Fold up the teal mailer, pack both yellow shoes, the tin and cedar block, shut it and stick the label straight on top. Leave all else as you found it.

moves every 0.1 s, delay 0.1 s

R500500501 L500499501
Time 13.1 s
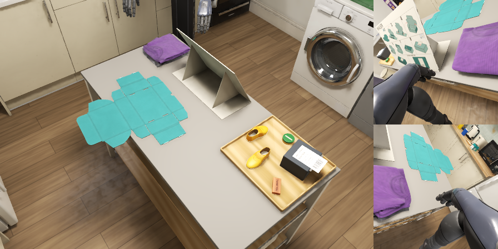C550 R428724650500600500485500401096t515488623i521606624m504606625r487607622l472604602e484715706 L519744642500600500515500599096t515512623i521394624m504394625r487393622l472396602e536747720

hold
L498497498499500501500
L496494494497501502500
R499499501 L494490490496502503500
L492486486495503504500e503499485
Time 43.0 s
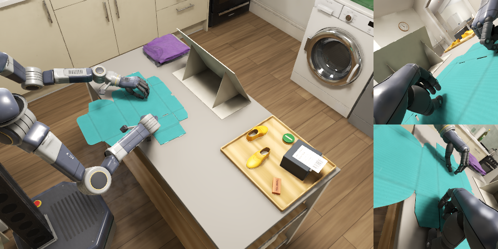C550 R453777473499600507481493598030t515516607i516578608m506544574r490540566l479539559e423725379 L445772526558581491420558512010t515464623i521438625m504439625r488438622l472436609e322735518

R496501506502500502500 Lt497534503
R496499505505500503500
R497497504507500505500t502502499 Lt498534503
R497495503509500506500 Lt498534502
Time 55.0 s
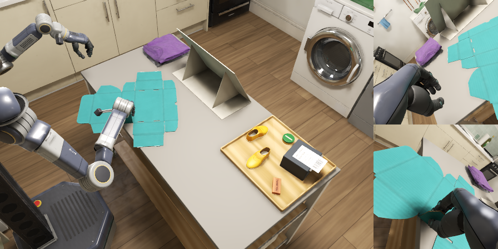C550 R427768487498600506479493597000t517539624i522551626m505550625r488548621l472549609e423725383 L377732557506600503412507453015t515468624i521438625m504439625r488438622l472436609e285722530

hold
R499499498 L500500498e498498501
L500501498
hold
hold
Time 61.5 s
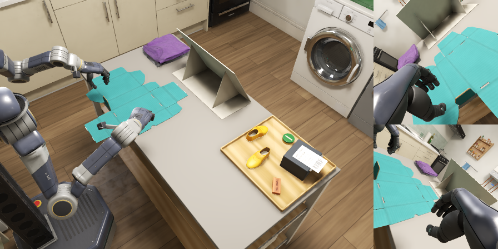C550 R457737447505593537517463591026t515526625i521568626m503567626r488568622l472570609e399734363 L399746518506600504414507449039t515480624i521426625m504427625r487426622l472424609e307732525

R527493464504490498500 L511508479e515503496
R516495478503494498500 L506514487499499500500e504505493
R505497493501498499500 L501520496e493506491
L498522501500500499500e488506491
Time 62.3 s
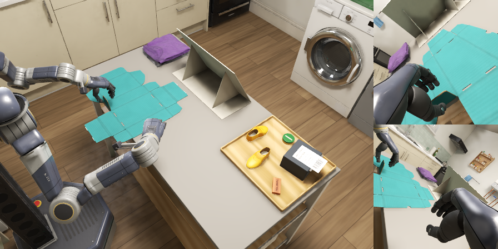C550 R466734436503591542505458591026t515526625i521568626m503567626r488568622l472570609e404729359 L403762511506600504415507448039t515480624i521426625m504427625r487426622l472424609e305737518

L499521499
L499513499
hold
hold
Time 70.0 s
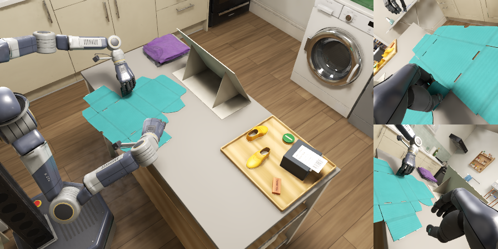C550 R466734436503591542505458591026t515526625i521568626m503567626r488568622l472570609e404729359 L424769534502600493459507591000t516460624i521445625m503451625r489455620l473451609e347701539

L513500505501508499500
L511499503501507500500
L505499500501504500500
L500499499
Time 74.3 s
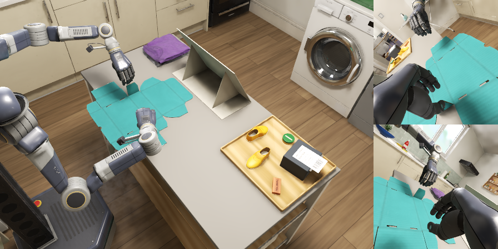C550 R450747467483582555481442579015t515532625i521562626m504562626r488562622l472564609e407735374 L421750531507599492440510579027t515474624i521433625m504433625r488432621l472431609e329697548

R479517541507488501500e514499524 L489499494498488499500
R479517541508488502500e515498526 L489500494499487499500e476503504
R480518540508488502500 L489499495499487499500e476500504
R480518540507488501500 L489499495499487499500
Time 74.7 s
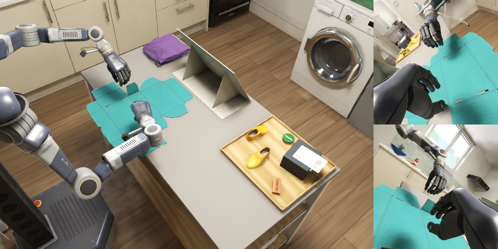C550 R440755485470575559469433568015t515532625i521562626m504562626r488562622l472564609e413734385 L417750529510599492426513566027t515474624i521433625m504433625r488432621l472431609e318699550

R482517536506490501500 L490499495499489499500
R489517520 L494499496499494499500
R496517505501499500500
R500516498
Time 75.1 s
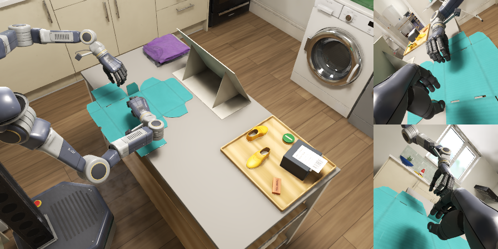C550 R435763495463571560463430561015t515532625i521562626m504562626r488562622l472564609e416732395 L414750527512599492420514558027t515474624i521433625m504433625r488432621l472431609e312699550

R500516498
R499516499
R499516499
R499516499
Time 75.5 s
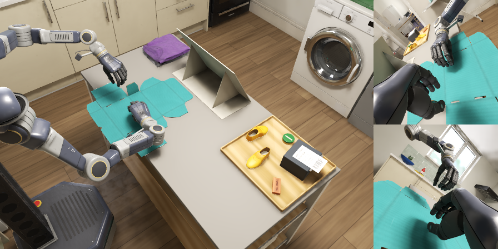C550 R435770495463571560464430561015t515532625i521562626m504562626r488562622l472564609e416733397 L415750527512599492420514558027t515474624i521433625m504433625r488432621l472431609e312699550

R499514499
R498511499
Rt499490503
Rt499487503
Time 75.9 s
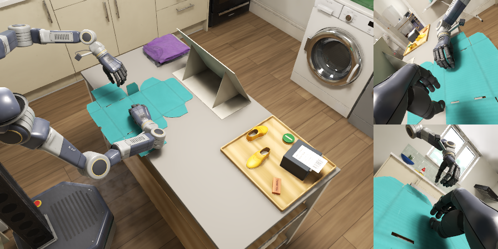C550 R436773495463570561464429560004t516542622i521562626m504562626r488562622l472564609e416732399 L415749527512599492420514558027t515474624i521433625m504433625r488432621l472431609e312699550

Rt499484504
Rt499482504
Rt498480504
Rt498478504
Rt498477505 L500500500
Rt498476505
Rt498475505
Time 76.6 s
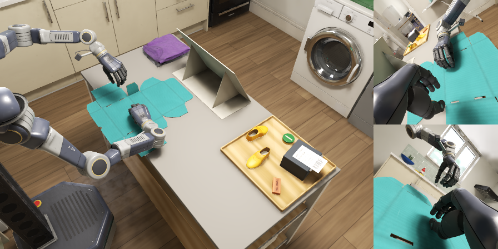C550 R436772495463570561464429560007t516540623i521562626m504562626r488562622l472564609e416732399 L414750527512599492420514558027t515474624i521433625m504433625r488432621l472431609e313699550

R498507500t498473504
Rt498472504
Rt498471504 Lt500502501i500497501m500502499
Rt498470504 Lt499511502i499486503m501512491r500507497l501502499
Rt497468503 Lt499524502i496474502m502521474r501522481l504517492
Rt497467503 Lt500531499i495471499m502522462r502529460l506527477
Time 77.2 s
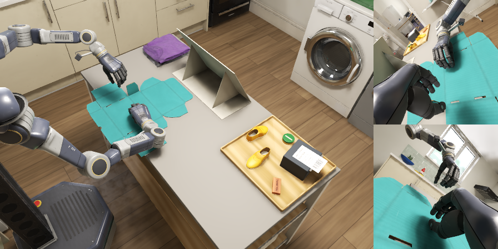C550 R436772495463570561464429560008t516538623i521562626m504562626r488562622l472564609e416732399 L414750527512599492420514558038t515485626i520419628m504445614r488442616l474436608e313699550

Rt497466503 Lt501527497i496475496m502510464r502518456l505526460
Rt497466503 Li498486496m501501477r501506468l502513462
Rt497465503 Li499494498m500500488r500498486l500503475
Lr500500496l500500490
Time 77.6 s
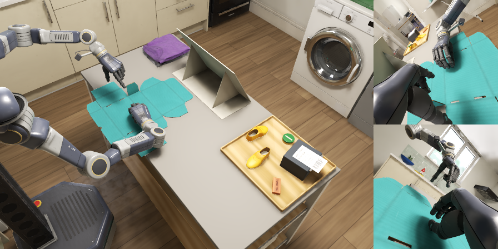C550 R436772495463570561464429560010t516537623i521562626m504562626r488562622l472564609e416732399 L414750527512599492420514558070t515511623i516397625m506455577r490460571l478461564e313699550

Rt497465502 Lt499499500i499502500m500501497r500500495l501500496
L493499493500498500500t500490501i500511501
L483499484499496499500t500486501i500512501
L477499479499496499500t500487498i500513495
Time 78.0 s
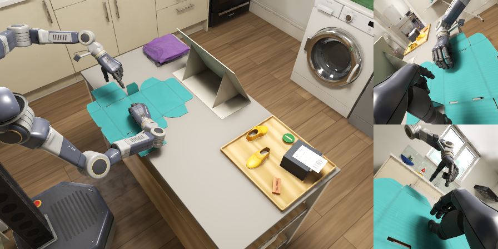C550 R436772495463570561464429560011t516536623i521562626m504562626r488562622l472564609e416732399 L411749524512599491418515555057t515503624i515405625m506456574r490460566l479461560e308700550

L475499478499495499500t500489493i500513488e473500498
L477502477500495499500t500488485i501513483e474499498
Rt497466503 L479505477500495498500t501489485i500504492e476502496
Rt497465503 L482511476500495498500t500495491i500503493e480506494
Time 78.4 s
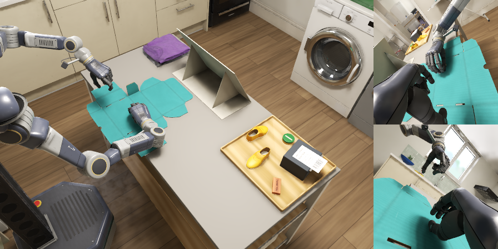C550 R435771495463570561464429560011t516536623i521562626m504562626r488562622l472564609e416732399 L401750514516598492415517549033t516487612i516421610m506456574r490460566l479461560e297701548

L484517475501496498500t499499498i499500500
L486520474501496498500t499497500i500504499m500500499r500499498l500500499
L487521473501496498500t500500499i500499500m500501500r500499500
L487521473502496498500t500497499i500503498m500500499r500500499
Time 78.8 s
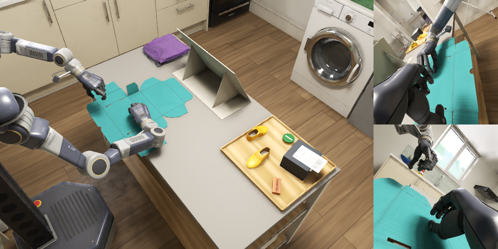C550 R435771495463570561464428560011t516536624i521562626m504562626r488562622l472564609e416732399 L394759503519598495412520544030t515484609i516423609m506456574r490460565l479461559e290707544

L487521474502496498500t501495499i501505498m500500497r500500497l500500497
L488521475502496497500t501493499i501507498m500500497r500500497l501500497
Rt497466502 L488521476502496497500t501502499i500498500m500500501r500500501l500500501
L494519482502497496500t500504499m500500503r500500502l500500502
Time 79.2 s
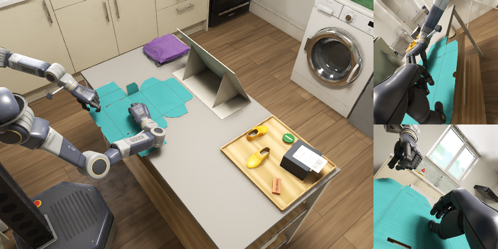C550 R435771495463570561464428560011t516536624i521562626m504562626r488562622l472564609e416732399 L389768492524597498410522538022t516479607i517427607m506457572r490460563l479461557e282719531

L501518490501499493500
L504518494501500492500r500500501l500500501
Rt497467502 L504519496501500492500r500500501
L505516496501500492500
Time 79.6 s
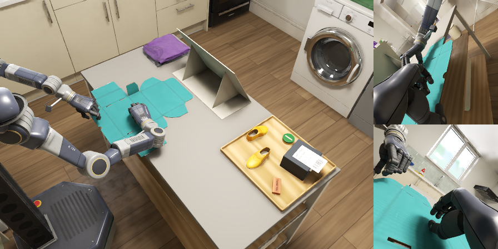C550 R435771495463570561464429560010t516536623i521562626m504562626r488562622l472564609e416732399 L391776489534594500413532538029t516484607i516423608m506456574r490460566l478461559e278724524

L508513498501500493500
L512509500500500495500
L515504501500500496500
L513495502
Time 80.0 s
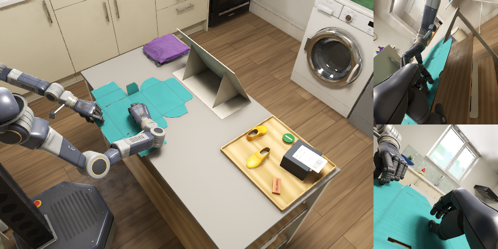C550 R435772495463570561464429560011t516536623i521562626m504562626r488562622l472564609e416732399 L396779489543591501416539538030t516484607i516423608m506456574r490460566l478461559e281727523

L507487502
Rt497466503 L505481502
L506479503
L509478505500500502500
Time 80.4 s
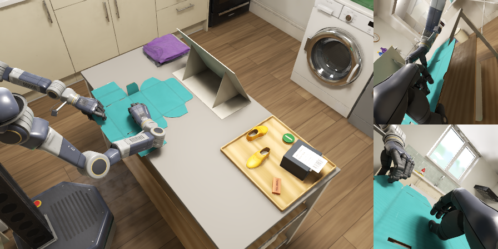C550 R435771495463570561464429560011t515536623i521562626m504562626r488562622l472564609e416732399 L398773490543590501416539538031t518485607i516423608m506456574r490460566l478461559e282726524

Rt498466502 L511478507500500506500t497499499
L515482509499500511500
L519487512499501515500t496498499
L521492513499501517500
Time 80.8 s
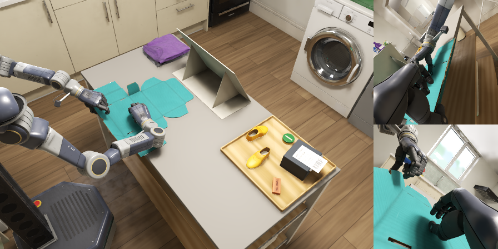C550 R436771495463570561464429560012t514535623i521562626m504562626r488562622l472564609e416732399 L403766494529596500411527537031t517485607i516423608m506456574r490460566l478461559e293724531

Rt500467503 L522497514498500517500t496498499
L522501514499500514500
Rt501466503 L522504514499500511500t496498499
L520507514500500507500
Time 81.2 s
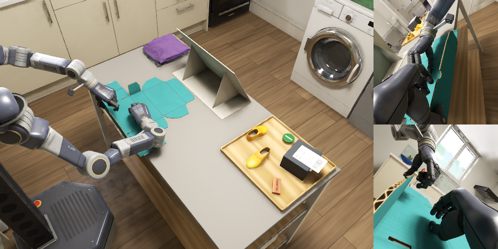C550 R436771495463570561463429560012t514535623i521562626m504562626r488562622l472564609e416732399 L411767499508600497407508537030t516484607i516423608m506456574r490460566l478461559e311718539

Rt502466503 L519509514500500503500
L513507510500500501500
Rt502465502 L506503505
Rt502465502
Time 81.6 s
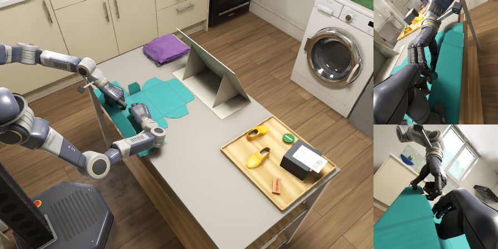C550 R436771495463570561464429560011t514535624i521562626m504562626r488562622l472564609e417732399 L416769503504600497407505537030t515484607i516423608m506456574r490460566l478461559e317717540

hold
Rt503466502
L492497502492497500500
L480493502481492500500
L472494505474489501500t499500500
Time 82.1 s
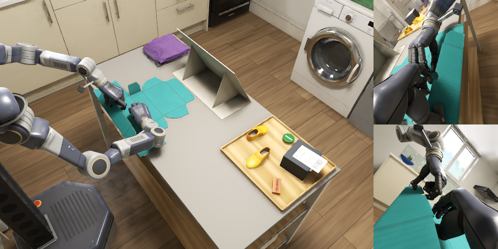C550 R436771495463570561464428560011t515535623i521562626m504562626r488562622l472564609e416732399 L414768503505599489406509533029t514483606i516423608m506456574r490460566l478461559e310719539

Rt503466503 L469498509472489501500
L469502513472490501500t500501500
Rt503466503 L470505515472491501500
Rt503466502 L472507517474492501500t501501500
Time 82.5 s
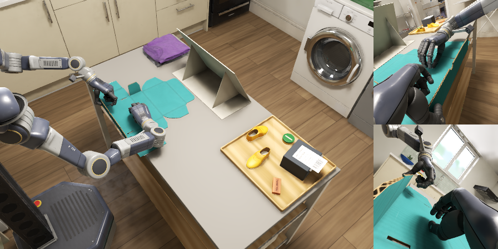C550 R436771495464570561464429560012t515535623i521562626m504562626r488562622l472564609e416732399 L401767505509587451402517512029t514483607i516423608m506456574r490460566l478461559e292727528

L474509518477493500500
L484506517484495500500t502501500
Rt504466502 L497501516491498500500
L508497516
